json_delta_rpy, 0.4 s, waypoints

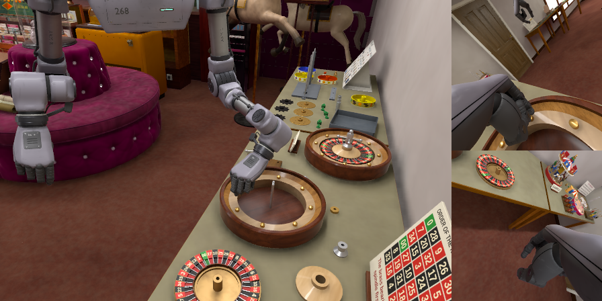R 242 -333 231, -32 -20 -93, 94 4 -33, 10, tips 15 29 124, 22 64 126, 5 44 74, -11 40 66, -27 38 59. L 354 168 96, 4 -15 -99, -26 95 -15, 0, tips 21 -44 80, 20 -47 125, 5 -43 74, -11 -40 67, -27 -38 59. Base. Camera 996 -174 686, -78 36 -51, 41 91 2

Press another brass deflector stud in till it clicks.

{"right": {"position": {"x": -0.5, "y": 0.5, "z": -0.9}}, "left": {"position": {"x": -61.3, "y": 23.9, "z": -6.6}, "rotation": {"roll": -0.1, "pitch": 0.1, "yaw": 0.0}, "thumb": {"thumb_x": -0.4, "thumb_y": 0.4, "thumb_z": -0.5}, "index": {"index_x": 0.1, "index_y": 0.3, "index_z": 0.2}, "middle": {"middle_x": 0.0, "middle_y": 0.0, "middle_z": -0.1}, "ring": {"ring_x": 0.1, "ring_y": 0.0, "ring_z": -0.1}, "little": {"little_x": 0.1, "little_y": -0.1, "little_z": -0.3}}, "base": {"forward": -0.2, "left": 0.1, "turn_left": 0.0}}
